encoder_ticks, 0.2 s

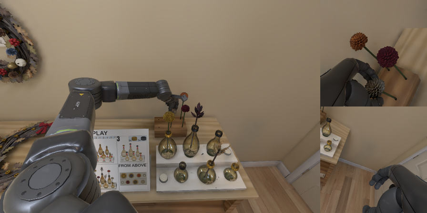R joints 132 89 -94 111 105 -87 1, 347 -397 1266, 0 0 -100, 90 43 0, 43, tips 15 18 124, 24 76 126, 7 76 125, -10 40 66, -21 39 60. L joints 86 65 -97 88 60 -51 51, 551 422 998, 0 0 -100, -97 -25 0, 36, tips 15 -22 124, 23 -73 125, 6 -73 125, -10 -41 58, -21 -40 53. Torso joints 389. Base. Head 43 37. Camera 54 59 1495, 58 55 -60, 68 -73 0
3548,3062,975,3312,3245,1055,2061,43,15,18,124,24,76,126,7,76,125,-10,40,66,-21,39,60,3021,2786,939,3051,2733,1463,2628,36,15,-22,124,23,-73,125,6,-73,125,-10,-41,58,-21,-40,53,389,0,0,2048,2537,2469

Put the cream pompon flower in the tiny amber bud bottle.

3548,3062,975,3312,3245,1055,2061,43,15,18,125,24,75,126,7,76,125,-10,41,66,-21,39,59,3048,2794,956,3062,2755,1427,2605,37,16,-21,124,23,-74,125,6,-74,124,-10,-42,59,-21,-40,54,389,0,0,2048,2537,2469
